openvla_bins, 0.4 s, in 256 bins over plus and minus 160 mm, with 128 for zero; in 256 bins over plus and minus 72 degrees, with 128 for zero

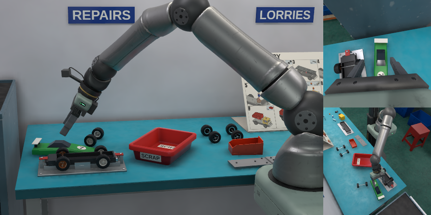R -292 58 1552, -56 80 23, -6 -31 95, 76. Base. Camera 562, 2 -96 -26

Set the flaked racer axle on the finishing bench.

133 131 101 156 93 97 83 128 128 128
